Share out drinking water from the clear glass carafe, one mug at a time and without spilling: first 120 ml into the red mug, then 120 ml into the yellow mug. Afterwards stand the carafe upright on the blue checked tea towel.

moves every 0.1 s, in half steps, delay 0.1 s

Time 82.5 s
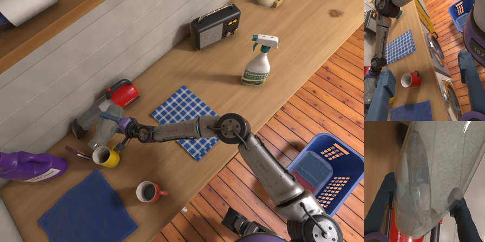C568 R400695327410525535487406533082e525654302 L475632198546560565561531427100e425662119

R500476500519500497500
R502480501514500497500
R503482499511500498500
R501486498509500499500
R499490497504500500500
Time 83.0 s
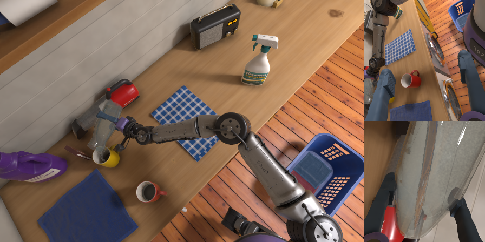C568 R400690327410522538484403518082e524649301 L475632198546560565561531427100e425662119

R501494498502500501500
R501494498502500501500
R503494499503500499500
hold
R501494498502500501500
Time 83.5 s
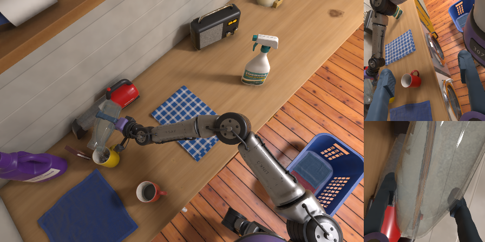C568 R400689327410521539483403515082e524648301 L475632198546560565561531427100e425662119

hold
R501494498502500501500
hold
R500494500503500499500
hold
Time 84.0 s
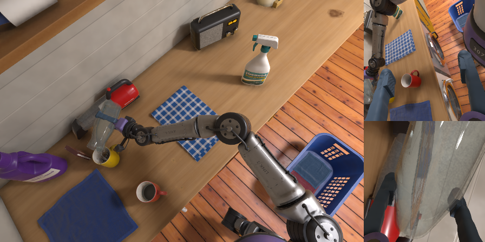C568 R400689327410521539484402514082e524648301 L475632198546560565561531427100e426662119

R501494498502500501500
hold
R503494499502500501500
hold
R500494500503500499500
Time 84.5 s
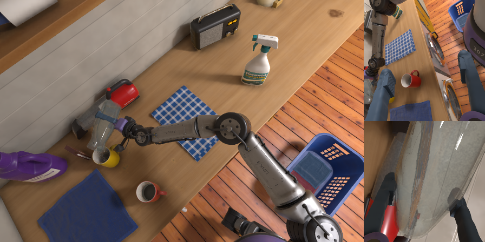C568 R400688327410520540484402512082e524647301 L475632198546560565561531427100e426662119

R500494500
R501494498
R501494498502500501500
hold
R502502501496500500500
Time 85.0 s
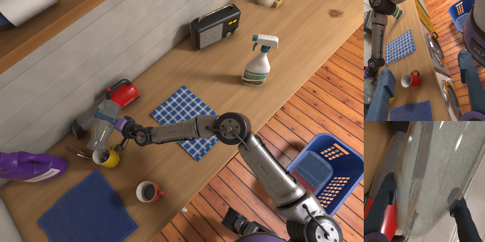C568 R400687327410520540483402510082e524647301 L475632198546560565561531427100e426662119

R502510501490500503500
R502518501481500503500
R502526501474500505500
R502530501470500505500
R500530500470500505500
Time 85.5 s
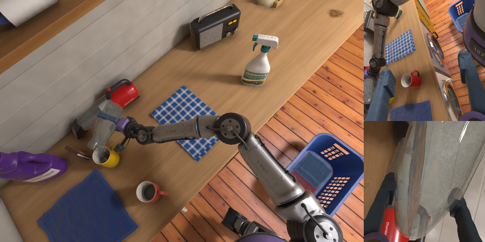C568 R400693327410523536486405526082e524650301 L475632198546560565561531427100e426662119

R501522498473500504500
R502516494477500504500
R501506496486500503500
R500504496493500502500
hold
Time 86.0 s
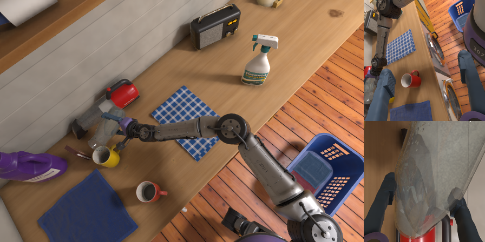C568 R400698327409527531489412546082e525656302 L475632198546560565561531427100e426662119

hold
hold
hold
hold
R502494501495502502500
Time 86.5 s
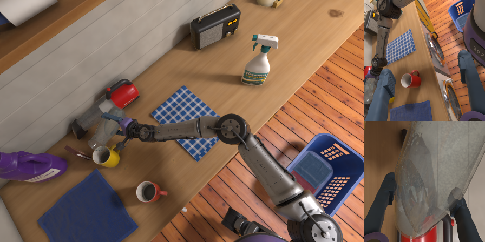C568 R400699326409528531489412547082e525656302 L475632198546560565561531427100e426662119

R504492501490504503500
R512488503484510502500
R519484505479516505500
R529484509476518508500
R537486510475520509500
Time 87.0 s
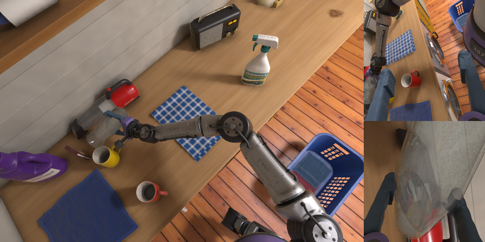C568 R403696327411529535497420560082e527653303 L475632198546560565561531427100e425662119

R542486512474522511500
R546488514474522511500
R551490513474524511500
R552490514476524512500
R554494515480524514500
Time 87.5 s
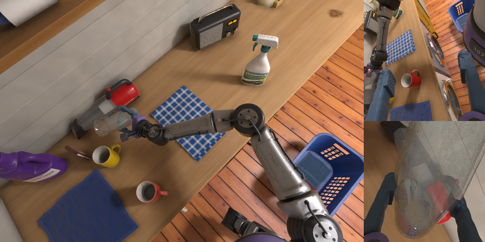C568 R416694331417531547520439576082e537653308 L475632198546560565561531427100e426662119

R555494517480526514500
R555494517482526514500
R558494516482526514500
R558498516483528517500
R558498516485528518500
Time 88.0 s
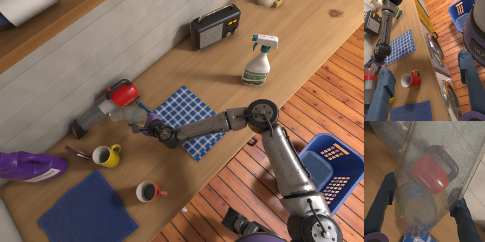C568 R432693336427531561547459578082e548656312 L475632198546560565561531427100e425662119

R560500517486528518500
R562498518486528518500
R564500518486528518500e528504505
R564502518489530517500
R564504518491530518500
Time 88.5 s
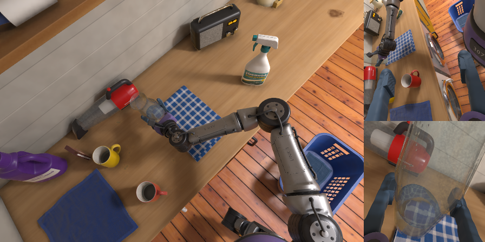C568 R449693341440529575572479566082e558658314 L475632198546560565561531427100e426662119

R567508520493530519500
R574512520495530519500
R576516521495530519500
R572524520497524514500
R562528518499516508500
